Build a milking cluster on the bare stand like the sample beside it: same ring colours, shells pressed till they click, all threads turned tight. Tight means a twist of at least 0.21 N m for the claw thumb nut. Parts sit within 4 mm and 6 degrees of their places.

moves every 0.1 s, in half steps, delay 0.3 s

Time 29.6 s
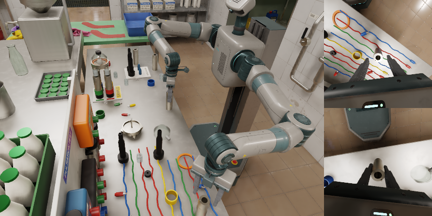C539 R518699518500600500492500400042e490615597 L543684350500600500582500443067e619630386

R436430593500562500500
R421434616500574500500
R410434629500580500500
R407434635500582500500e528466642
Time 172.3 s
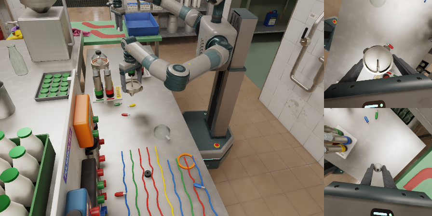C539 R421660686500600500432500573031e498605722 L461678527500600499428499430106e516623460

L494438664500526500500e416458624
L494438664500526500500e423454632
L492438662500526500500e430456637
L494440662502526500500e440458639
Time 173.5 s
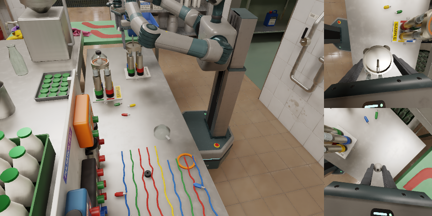C539 R421660687500600500432500573031e498605722 L456652602500600500406500466106e488601525

L497512579
L499534555
L500544533
L502540513
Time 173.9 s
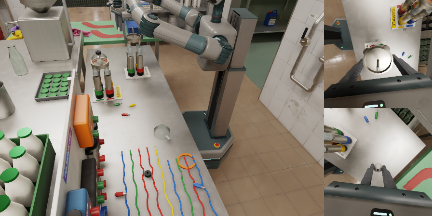C539 R421660687500600500432500573031e498605722 L455649621501600500403501477106e487598542

L504530503
L504516499
hold
hold
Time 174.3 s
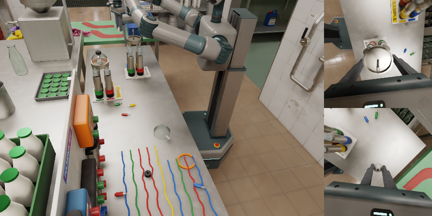C539 R421660686500600500432500573031e498605722 L455656624500600500403500478106e486602546

hold
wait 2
L503496496
L503496495
hold
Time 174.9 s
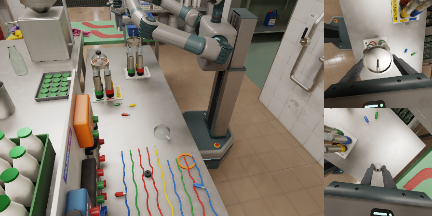C539 R421660687500600500432500573031e498605722 L455657624500600500403500478106e486603545

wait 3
L503506496
L503516496
L503526496
L502530498
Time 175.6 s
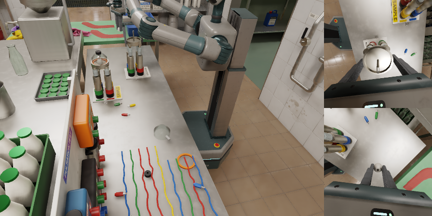C539 R421660687500600500432500573031e498605722 L455657623500600500403500478106e486603545

L502526498
L502520498
hold
hold
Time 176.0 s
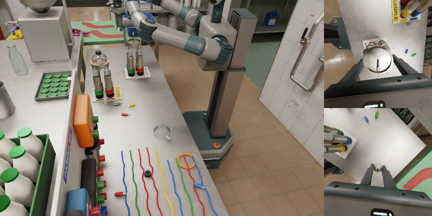C539 R421660686500600500432500573031e498605722 L455661623500600500403500478106e485606544

hold
hold
hold
L504498499500500500511
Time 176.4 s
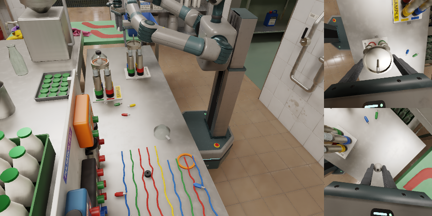C539 R421660686500600500432500573031e498605722 L455664623500600500403500478106e485607544

L504494499
L502482498
R505496497 L502462498e506476509
R509492485 L502430498
R518484471 L505398495
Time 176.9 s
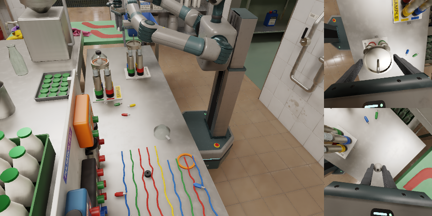C539 R421660686500600500432500573031e498605722 L455662623500600500403500478117e485607544

R531472445 L510374482
R547462420 L518372459e528418481
R560450394 L532418419e525430427
R569444377 L548476381500500500460e518462377
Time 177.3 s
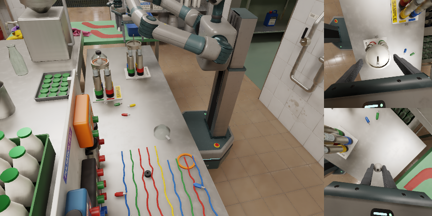C539 R424657682500600500432500573031e498604722 L455647622500600500403500478117e487599545

R573440370 L557526354500500500460e511502343
R571442369 L561550345500500500460e513526333
R567446377 L564558343500500498460e519536334
R565448387 L565560346498500498462e528542338
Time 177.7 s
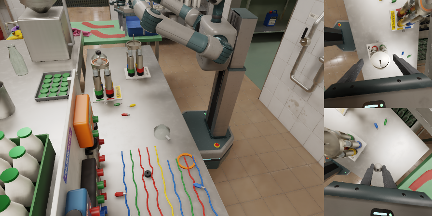C539 R432650666499600500432499573031e497599719 L461641608499600500403499478081e491590529

R561452396 L566560344e537546342
R558454401 L566558344e549546345
R552458410 L566560342
R547462416e490464449 L566560344
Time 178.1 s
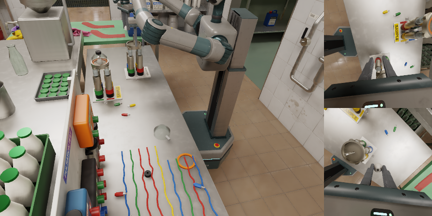C539 R444641645500600500432500573031e495592711 L472652580499600500403499478034e495596503

R543468425 L564560343
R540476434 L563558345
R534490443 L563558345
R527504454 L565558346e616558370
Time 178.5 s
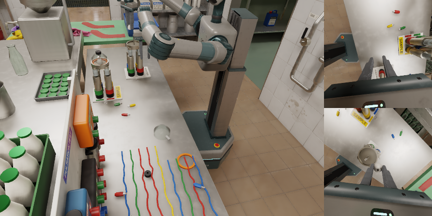C539 R450636633500600500432500573031e494586704 L480660558499600500403499478034e506603478

R519518467 L565558346e628556377
R512526482 L563558347e639556385
R507526493 L565558348e649556395
R504520499 L563556347
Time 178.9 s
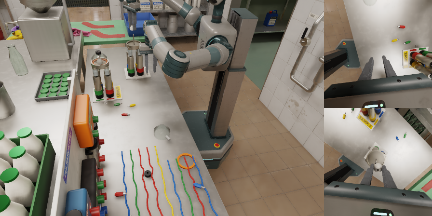C539 R455636624500600500432500573031e493584699 L491671530500600500403500478034e524613456

R502512500 L563556347
L565556348
L565558348
L565558348
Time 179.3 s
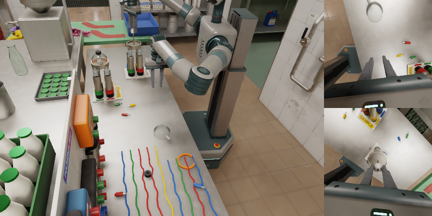C539 R455639623500600500432500573031e492586699 L500679509500600500403500478034e549622440

L563556347
L563556347
L563556347
L563556347
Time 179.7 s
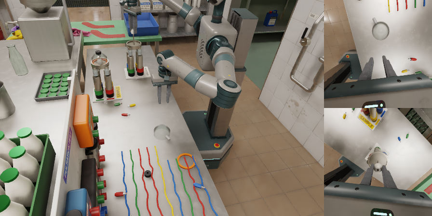C539 R455640623500600500432500573031e492586699 L510689484500600501402500478034e577630432

Re498502498 L563556347e623516508
L563556347
L563556347
L562556351
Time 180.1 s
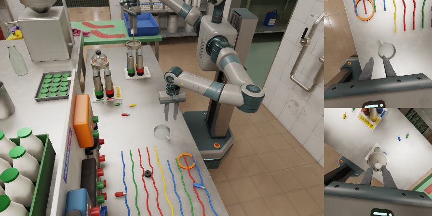C539 R455640623500600500432500573031e492586699 L519698459500600501403500478034e600633432

L559552359e562504514
L554548370e545504511
L545540389e529506508
L536532409
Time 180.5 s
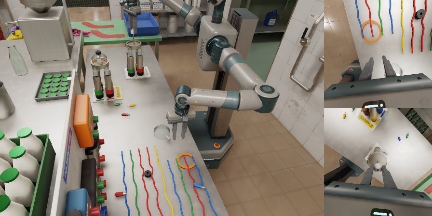C539 R455640623500600500432500573031e492586699 L529708435500600501403500478034e614634434

L527522434
L519514455
L513506476
L506502489
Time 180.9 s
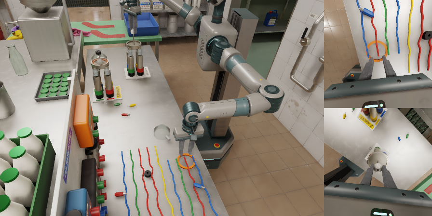C539 R455640623500600500432500573031e492586699 L536714418500600500402500478034e618634435

hold
hold
hold
hold
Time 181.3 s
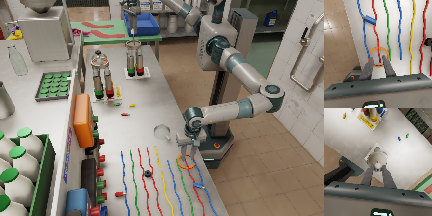C539 R455640623500600500432500573031e492586699 L537715416500600500403500478034e619634436

hold
L501496504
L499496506
hold
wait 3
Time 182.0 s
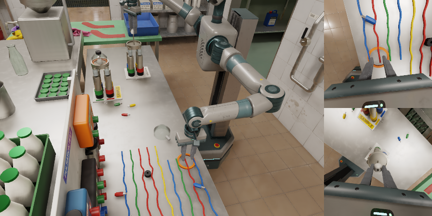C539 R455640623500600500432500573031e492586699 L536715416500600500403500478034e619634436

R504500503
R504502503
R502506502
R502508502
R502510502
R504510503
R504510503
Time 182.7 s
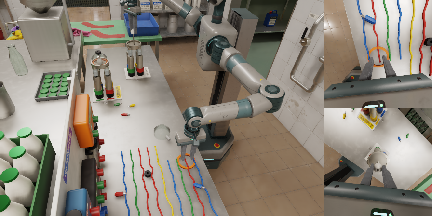C539 R455641623500600500432500573031e492587699 L536715416500600500403500478034e618634436

R502508502
R502506502
hold
hold
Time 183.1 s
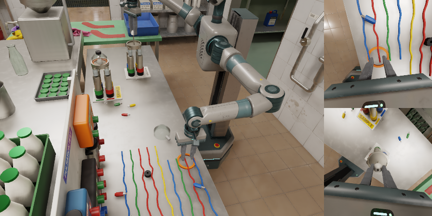C539 R455642623500600500432500573031e491587700 L536715416500600500403500478034e618634436

hold
R502514502
R502532502
R502556502
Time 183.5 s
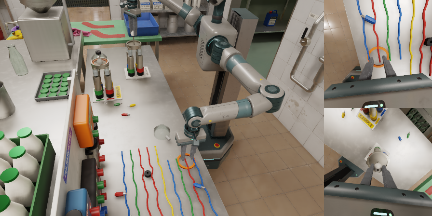C539 R455643623500600500432500573031e491588700 L536715416500600500403500478034e618634436

R502570502
R504572503
R504564503e489528504
R504548503
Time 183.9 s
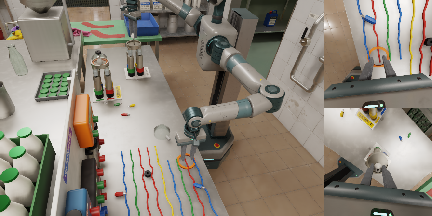C539 R455652623500600500432500573031e490591701 L536715416500600500403500478034e618634436

R502534502
hold
hold
hold
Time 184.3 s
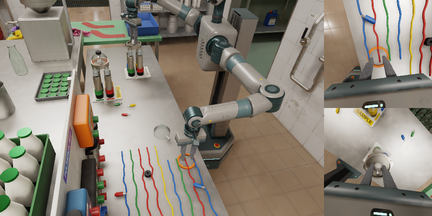C539 R455660623500600500432500573031e489595702 L536715416500600500403500478034e618634436

hold
R502498500500500500510
R502494500 L502498502
R502484500 L502510502
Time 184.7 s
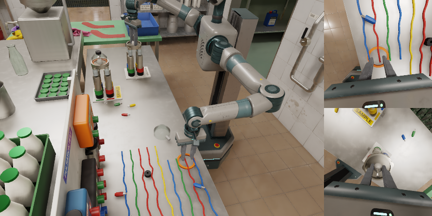C539 R455660623500600500432500573031e488596702 L536715416500600500403500478034e618634436

R502466502 L500522502
R504438503 L500528502
R501408504 L502526500
R498380512 L502518500
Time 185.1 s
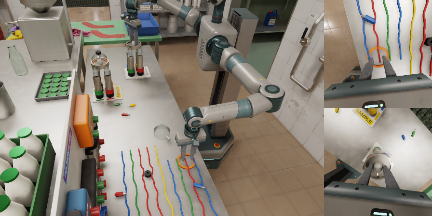C539 R455658623500600500432500573041e489595702 L536717416500600500403500478034e618634435

R489370526e524442491
R468404559
R445456593
R430510619
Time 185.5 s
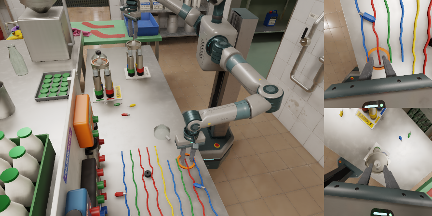C539 R454640625500600500432500573041e491588700 L536720416500600500403500478034e617634435

R421542629
R421558631
R423564630
R429576622e506552544
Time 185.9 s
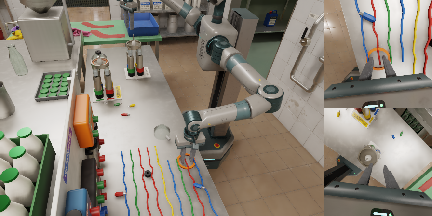C539 R443640643501600500432501573041e494590707 L536720416500600500403500478034e617634435

R432588617e504554540
R441608602e501560535
R450620586e498564530
R465626562
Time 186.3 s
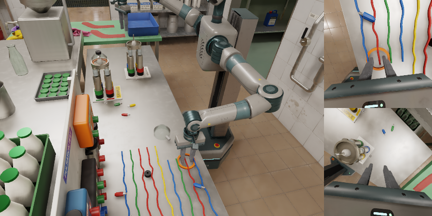C539 R431653662501600500432501573041e495598715 L536720416500600500403500478034e617634435

R478618540
R489596522
R496570509
R499542504
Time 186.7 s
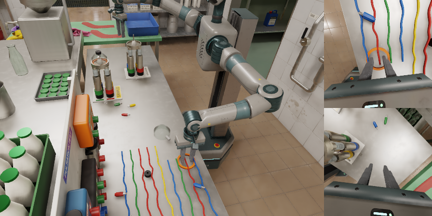C539 R425670671501600500432501573041e495608720 L536720416500600500403500478034e617634435

R502520502
hold
hold
hold
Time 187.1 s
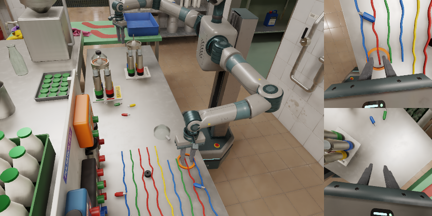C539 R424679672500600500432500573041e494613721 L536720416500600500403500478034e617634435

L502496502502500500520
hold
hold
hold
L502494502
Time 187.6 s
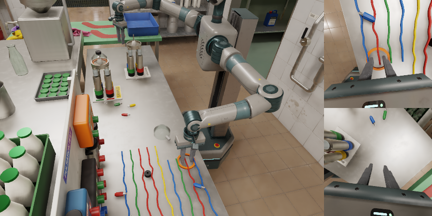C539 R424680672500600500432500573041e494613721 L536720416500600500403500478050e617634435

L502480502
L499460504e502504500
L496426511e504504501
L490402529e502504500
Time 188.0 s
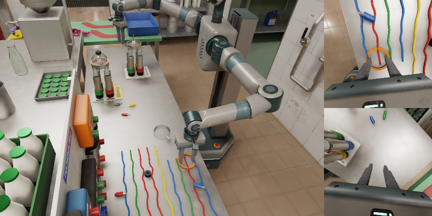C539 R424680672500600500432500573041e494613721 L536719416500600501403500478050e617634435

L477396567e488502498
L460406608
L448422639
L443432652
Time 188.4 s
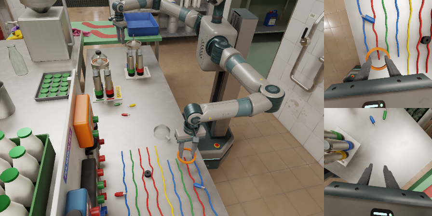C539 R424679672500600500432500573041e494613721 L534705422500600500403500478050e618634436

L442436658
L442438660
L441440662
L441440662
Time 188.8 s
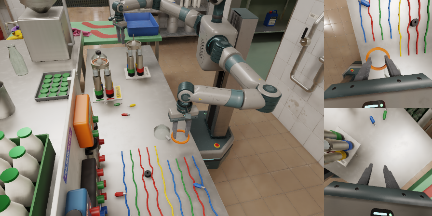C539 R424680672500600500432500573041e494613721 L524694445500600500403500478050e610633434

L439440661
L439440661
L439440661e334468514
L441440662
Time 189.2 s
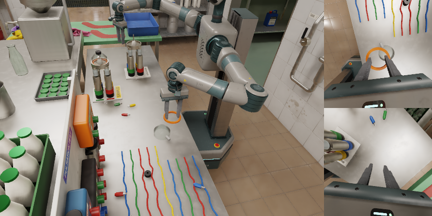C539 R424680672500600500432500573041e494613721 L515685471500600500403500478050e592631431

L441438662500500500500
L441438662
L441438662
L442440660e329442582
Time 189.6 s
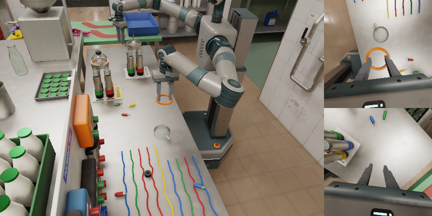C539 R424680672500600500432500573041e494613721 L506676493500600500403500478050e565625434

L442438660e339436594
L442440660
L440438659
L442440660
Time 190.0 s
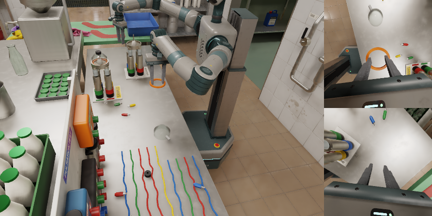C539 R424680672500600500432500573041e495613721 L496667518500600499403500478050e537616446

L442440660
L442440658e393442640
L442440658e406442644
L442440658
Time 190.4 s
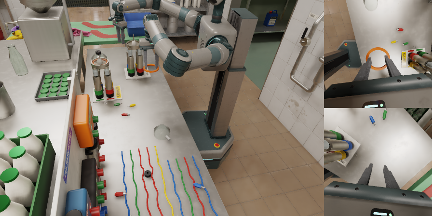C539 R424680672500600500432500573041e495613721 L485656547500600499403500478050e515606466

L442440658
L440440657
L441440655
L441442651e462458662
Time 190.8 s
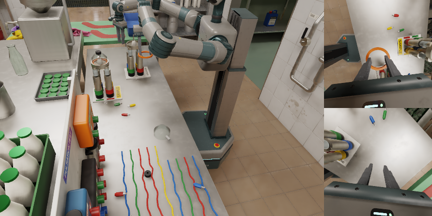C539 R424680673500600500432500573041e495613721 L475647572501600499403501478050e500597490

L445446644
L448452637
L452468627
L454484619
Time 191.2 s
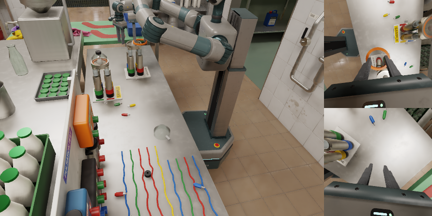C539 R424680673500600500432500573041e495613721 L467639594501600499403501478050e493590516

L459512604
L464538587
L473558562e487534565
L482568541e488536540
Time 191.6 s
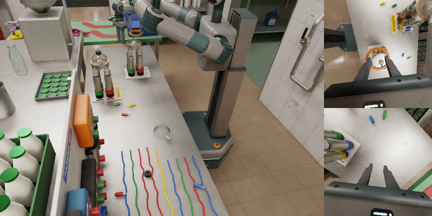C539 R424680673500600500432500573041e495613721 L459635614501600499403501478050e491589538

L491568523
L495564513
L499554506
L502544502
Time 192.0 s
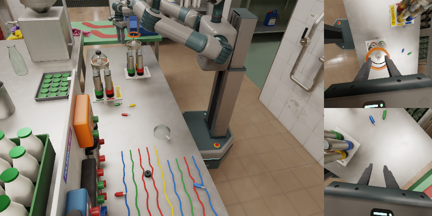C539 R424680673500600500432500573041e495613721 L455645623500600500403500478050e489594546

L502534498
L503524496
hold
hold
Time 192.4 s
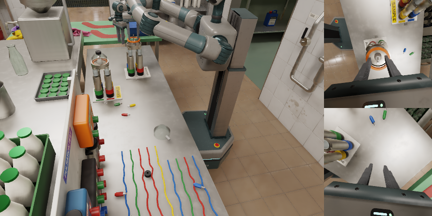C539 R424680673500600500432500573041e495613721 L455654624500600500403500478050e488598546

L502500498
hold
hold
hold
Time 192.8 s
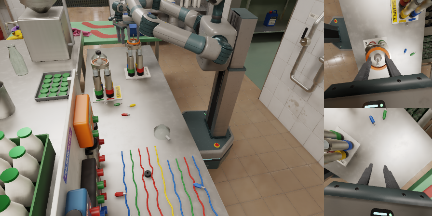C539 R424680673500600500432500573041e495613721 L455656624500600500403500478050e487599546

hold
L505498495
hold
hold
L503498496
L503498496
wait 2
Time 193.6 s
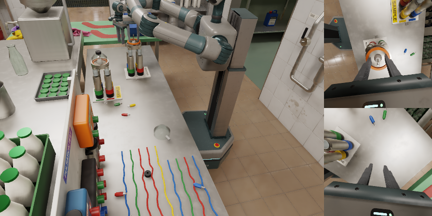C539 R424680673500600500432500573041e495613721 L455656623500600500403500478050e487599545

hold
L502500498
L502504498
L500506498
L502508498
L502508498
L502510498
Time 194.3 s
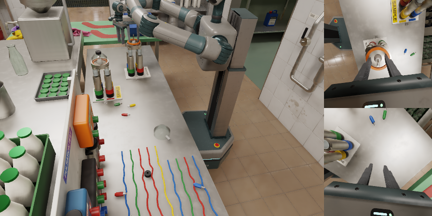C539 R424680673500600500432500573041e495613721 L455656623500600500403500478050e487600545

L502510498
L503508496
hold
hold
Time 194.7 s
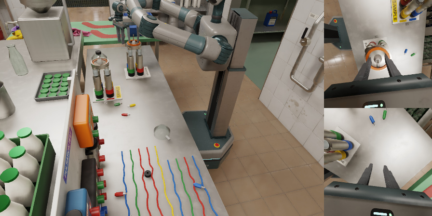C539 R424680673500600500432500573041e495613721 L455658623500600500403500478050e487601545

L502500498
hold
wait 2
L502502498
L502508498
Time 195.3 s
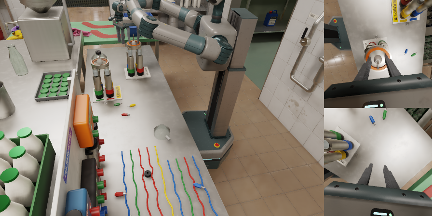C539 R424680673500600500432500573041e495613721 L455659623500600500403500478050e486602545

L502512498
L502514498
L502514498
L503516496
R502498498
